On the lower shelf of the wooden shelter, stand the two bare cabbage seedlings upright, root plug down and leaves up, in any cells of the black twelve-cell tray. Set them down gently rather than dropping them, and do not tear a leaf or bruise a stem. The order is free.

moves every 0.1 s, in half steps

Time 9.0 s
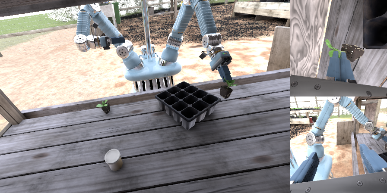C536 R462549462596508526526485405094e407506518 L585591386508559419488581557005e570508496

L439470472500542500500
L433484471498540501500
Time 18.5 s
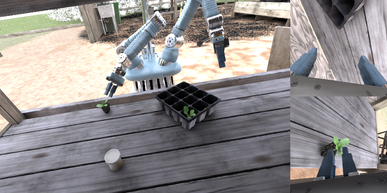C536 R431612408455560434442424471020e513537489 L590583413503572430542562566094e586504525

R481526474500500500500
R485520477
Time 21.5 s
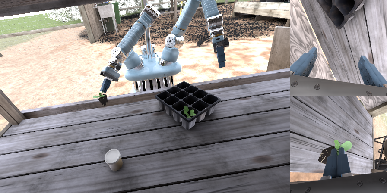C536 R430598403460560431444424467004e502522493 L590583413503572430542562566094e586504525

R542434490500462500500e445434549
R554454490500460500500e462458538
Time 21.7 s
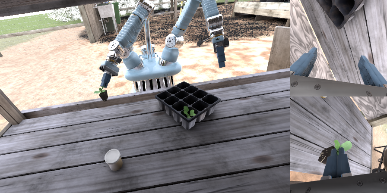C536 R434591402470560426449424460004e496515498 L590583413503572430542562566094e586504525

R562472488500460500500e477476524
R567484488500460500500e485486513
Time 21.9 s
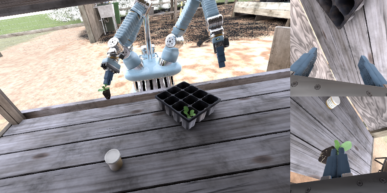C536 R440588401480560423455424453004e493512501 L590583413503572430542562566094e586504525

R569492489499460498500e489492504
R572496489499460498500e490494499
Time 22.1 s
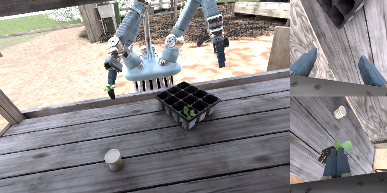C536 R447587399491560421462424447004e492511502 L590583413503572430542562566094e586504525

R572498489500460500500e487494493
R570500490500458500500
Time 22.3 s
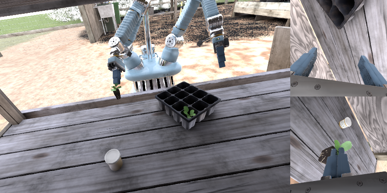C536 R455587398502560420470424442004e491510502 L590583413503572430542562566094e586504525

R569500491499458498500
R570500493499460498500
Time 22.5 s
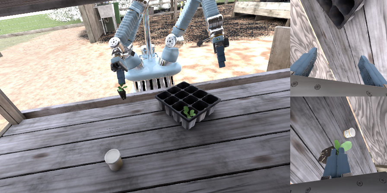C536 R462588397514560421479424438004e489510501 L590583413503572430542562566094e586504525

R570498493500460500500
R570498493500460500500
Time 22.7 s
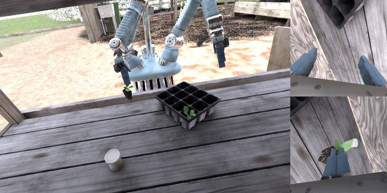C536 R469588396524560424487424436004e488509500 L590583413503572430542562566094e586504525

R570498493500460500500
R570498495499460498500
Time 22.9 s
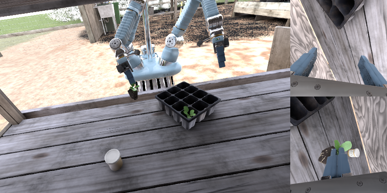C536 R476588395535560428496424435004e486509498 L590583413503572430542562566094e586504525

R569498496501460497500e491508471
R569498496502460499500
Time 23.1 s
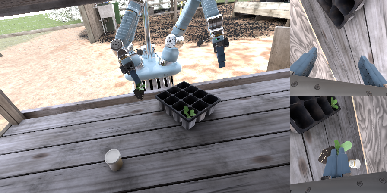C536 R483588395545560434505424435004e485510495 L590583413503572430542562566094e586504525

R569498496500460500500
R569498496499458498500
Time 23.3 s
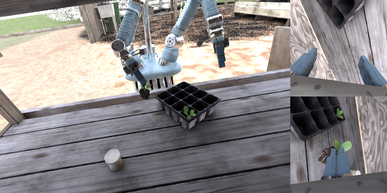C536 R491588394553560441514424436004e484511492 L590583413503572430542562566094e586504525

R567498497499458498500e499520462
R565498498500460500500
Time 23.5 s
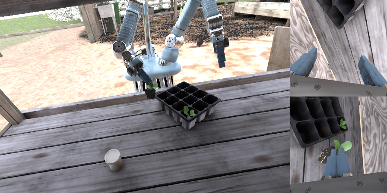C536 R497588393562560449523424439004e484512489 L590583413503572430542562566094e586504525

R565500498500460500500
R565498498500460500500
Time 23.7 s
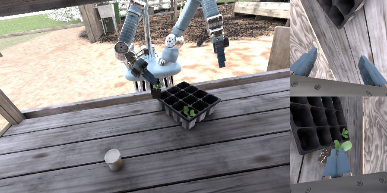C536 R504589393568560458532425443004e484515485 L590583413503572430542562566094e586504525

R565498498499460498500
R565498498499460498500e510536457
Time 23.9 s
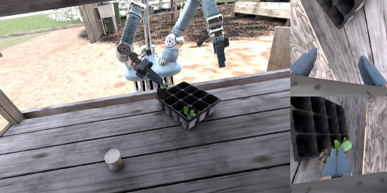C536 R511589393573560468540425448004e484517481 L590583413503572430542562566094e586504525

R565498498499460498500e512540456
R564498499500462500500e510542457
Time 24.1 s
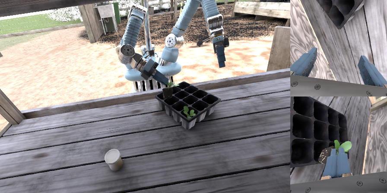C536 R518589392577560479547424454004e486521477 L590583413503572430542562566094e586504525

R565498498500462500500e507546455
R570498498499462498500e508552452
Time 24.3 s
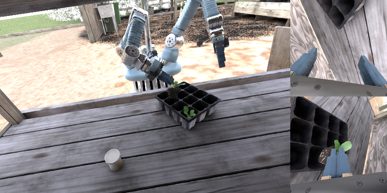C536 R525589392579561490553425460004e487526473 L590583413503572430542562566094e585504525

R579498494499464498500e513558454
R583500492499472498500e515560457
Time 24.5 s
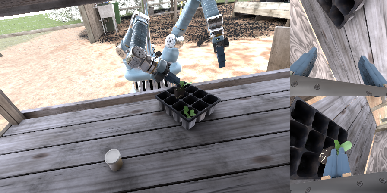C536 R532589391580560500557425468004e488531468 L590583413503572430542562566094e585504525

R571504492499482498500e516552468
R550508495
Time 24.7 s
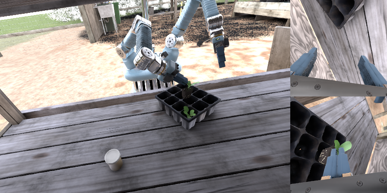C536 R540590390579561507560425472004e489537465 L590583413503572430542562566094e585504525

R526504497
hold
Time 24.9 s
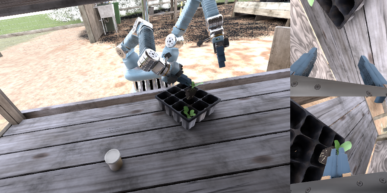C536 R544591390580560507559424473004e490538464 L590583413503572430542562566094e585504525

hold
R498496501
hold
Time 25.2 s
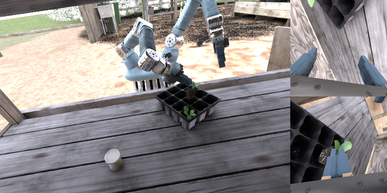C536 R544591390580560506559424473004e490538464 L590583413503572430542562566094e586504525

R497508499
R496530497502498499500
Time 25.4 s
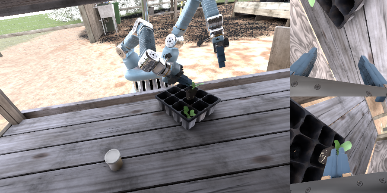C536 R544593390580560507559424473004e490539464 L590583413503572430542562566094e586504525

R496548497
R497554499
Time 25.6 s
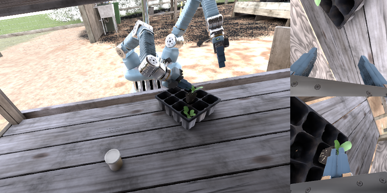C536 R544598389580560508559424473004e490541462 L590583413503572430542562566094e586504525

R498552501
R498546501
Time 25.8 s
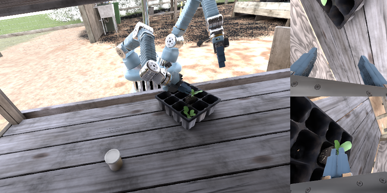C536 R544604389580560508559424473004e491543461 L590583413503572430542562566094e586504525

R498536501
R498528501e507518496
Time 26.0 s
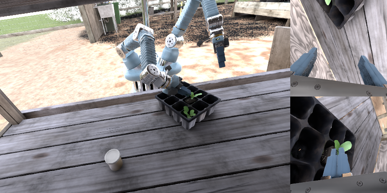C536 R544608389580560508559424473004e491545460 L590583413503572430542562566094e586504525

R498526501e508518498
R498524501
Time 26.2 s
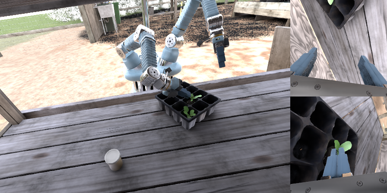C536 R544611389580560507559424472004e492547460 L590583413503572430542562566094e586504525

R498518501
hold
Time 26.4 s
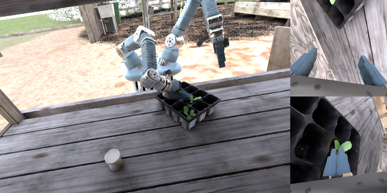C536 R543613389580560508559424472004e492548460 L590583413503572430542562566094e586504525

R499500503500500500510
hold
